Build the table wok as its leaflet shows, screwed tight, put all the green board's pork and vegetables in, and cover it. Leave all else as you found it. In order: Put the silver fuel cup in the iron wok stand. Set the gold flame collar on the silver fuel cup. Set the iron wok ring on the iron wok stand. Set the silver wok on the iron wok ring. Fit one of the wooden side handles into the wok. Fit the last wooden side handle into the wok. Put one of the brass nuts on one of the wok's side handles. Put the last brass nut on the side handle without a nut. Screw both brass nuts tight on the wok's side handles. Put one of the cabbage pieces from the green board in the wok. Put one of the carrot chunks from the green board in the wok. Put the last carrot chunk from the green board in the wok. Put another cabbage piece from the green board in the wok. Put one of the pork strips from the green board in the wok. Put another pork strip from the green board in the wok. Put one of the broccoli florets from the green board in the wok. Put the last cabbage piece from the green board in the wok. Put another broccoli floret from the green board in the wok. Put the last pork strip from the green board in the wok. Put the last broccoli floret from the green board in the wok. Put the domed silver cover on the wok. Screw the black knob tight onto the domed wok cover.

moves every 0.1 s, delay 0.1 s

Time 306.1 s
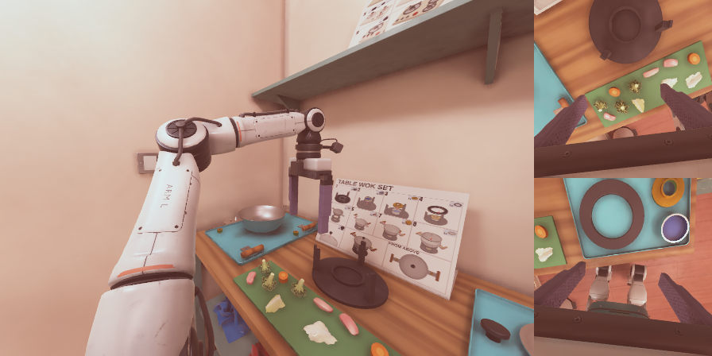C508 R567549259500600500537500407128e568496185 L527548368500600500537500407128e461498335 E568508

hold
E492505
E470519
E438538
E405559
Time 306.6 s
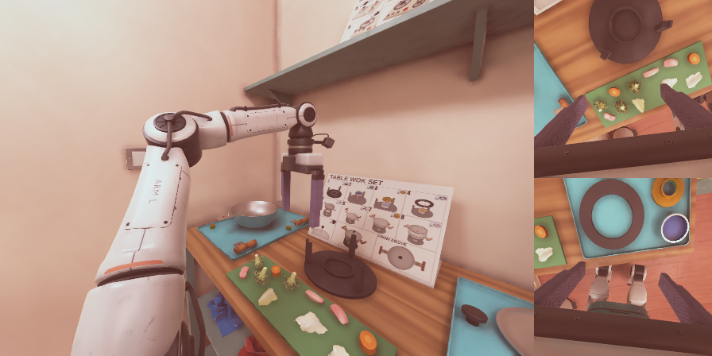C510 R565548264500600500543500410128e570495190 L517547369500600500544500410128e454497332 E564510

E377576
E359587
E353591
E358588
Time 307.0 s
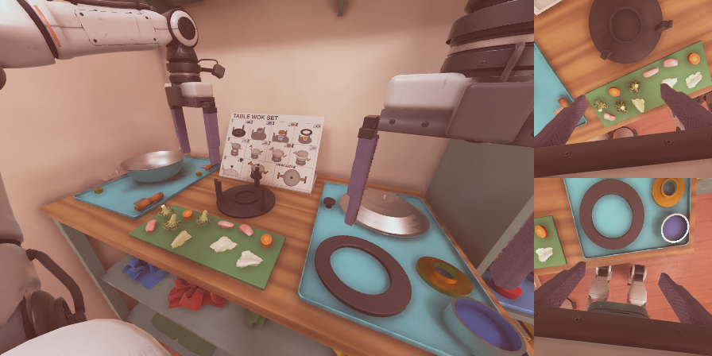C526 R542542288500600500578500437128e579488224 L454541363500600500578500437128e413490302 E539526

E375577
E402561
E437539
hold
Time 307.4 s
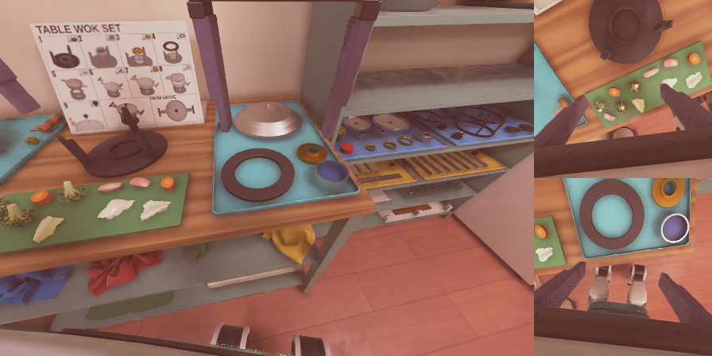C548 R499533305500600500600500493128e566480273 L384532316500600500600500493128e385482242 E504547

hold
hold
hold
hold
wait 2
